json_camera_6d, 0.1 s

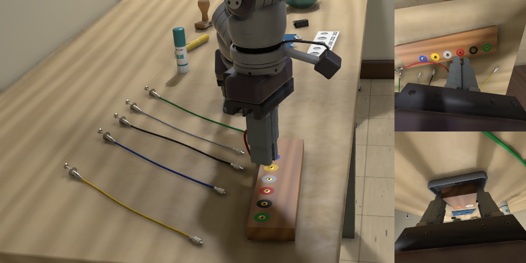R 94 -71 1181, 14 42 89, -99 4 14, 60. L 89 28 853, 9 89 44, -54 42 -73, 6. Camera 489, -10 -89 -44
{"right": {"position": [0.094, -0.071, 1.181], "rotation": [-0.023, 0.905, -0.425, -0.989, 0.040, 0.140], "gripper": 0.060}, "left": {"position": [0.089, 0.028, 0.853], "rotation": [0.838, 0.169, -0.519, -0.538, 0.420, -0.731], "gripper": 0.006}}

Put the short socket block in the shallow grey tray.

{"right": {"position": [0.095, -0.070, 1.182], "rotation": [-0.022, 0.905, -0.424, -0.989, 0.041, 0.140], "gripper": 0.070}, "left": {"position": [0.089, 0.028, 0.853], "rotation": [0.838, 0.169, -0.519, -0.538, 0.420, -0.731], "gripper": 0.000}}
